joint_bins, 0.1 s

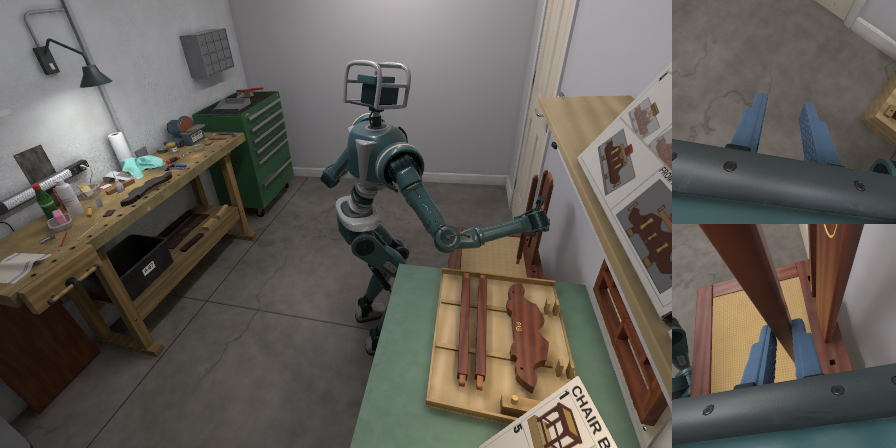R joints 17 50 3 79 -84 83 -68, 496 -393 857, 38 69 -62, 87 -49 -1, 17. L joints -43 8 55 128 -123 64 -40, 224 488 775, 66 10 -75, 0 -99 -14, 33. Torso joints 341. Base. Camera -388 -1439 1713, 12 83 -54, 97 -20 -10

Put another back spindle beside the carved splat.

143 126 120 110 125 131 120 0 128 128 128 128 128 128 128 77 128 128 128 128
